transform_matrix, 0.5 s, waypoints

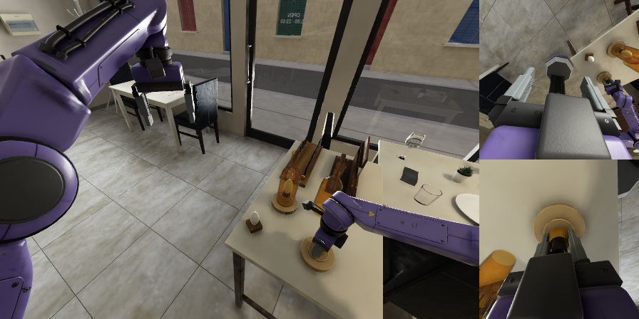R 375 -323 55, 0 -1 -100, -59 81 0, 37. L 579 90 455, 0 0 -100, 0 -100 0, 94. Base. Camera 135 -14 657, 77 -12 -62, -16 -99 0
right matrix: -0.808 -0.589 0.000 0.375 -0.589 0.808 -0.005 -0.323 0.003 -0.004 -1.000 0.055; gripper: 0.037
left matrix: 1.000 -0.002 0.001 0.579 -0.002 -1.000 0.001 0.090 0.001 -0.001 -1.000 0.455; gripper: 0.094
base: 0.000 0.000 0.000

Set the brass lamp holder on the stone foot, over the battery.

right matrix: -0.805 0.594 -0.005 0.374 0.594 0.805 -0.002 -0.322 0.003 -0.004 -1.000 0.054; gripper: 0.027
left matrix: 1.000 -0.001 0.002 0.578 -0.001 -1.000 0.000 0.090 0.002 0.000 -1.000 0.456
base: 0.000 0.000 0.001
